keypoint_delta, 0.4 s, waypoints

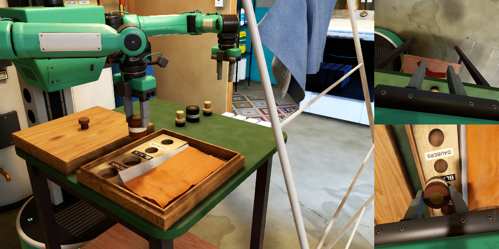R -134 314 783, 1 100 0, 78 0 -62, 47. L 150 323 1258, -1 100 1, 79 1 -61, 40. Base. Camera 435, 0 39 92, 100 1 0

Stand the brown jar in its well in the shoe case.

R441509406508501493492501505 L500500500 B500500500
